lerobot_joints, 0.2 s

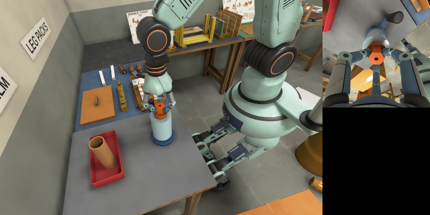R joints 0 4 118 0 47 169, 378 0 183, 0 0 -100, -98 -19 0, 28, tips 0 -22 145, 19 11 145, -19 11 146. Torso joints 145. Base. Camera 466 388 578, -17 -69 -71, -95 30 -7
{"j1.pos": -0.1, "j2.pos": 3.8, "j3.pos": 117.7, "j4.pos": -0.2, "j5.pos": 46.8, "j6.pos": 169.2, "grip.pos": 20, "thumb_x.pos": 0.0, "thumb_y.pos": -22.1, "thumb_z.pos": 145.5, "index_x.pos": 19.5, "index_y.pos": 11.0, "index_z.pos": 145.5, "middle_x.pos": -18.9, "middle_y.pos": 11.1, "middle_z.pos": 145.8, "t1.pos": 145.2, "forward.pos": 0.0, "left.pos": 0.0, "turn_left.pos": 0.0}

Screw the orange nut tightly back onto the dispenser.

{"j1.pos": -0.1, "j2.pos": 3.8, "j3.pos": 117.5, "j4.pos": -0.2, "j5.pos": 47.0, "j6.pos": 165.6, "grip.pos": 18, "thumb_x.pos": 0.0, "thumb_y.pos": -22.6, "thumb_z.pos": 145.5, "index_x.pos": 20.0, "index_y.pos": 11.6, "index_z.pos": 145.5, "middle_x.pos": -19.4, "middle_y.pos": 11.6, "middle_z.pos": 145.8, "t1.pos": 145.2, "forward.pos": -0.1, "left.pos": 0.0, "turn_left.pos": 0.0}
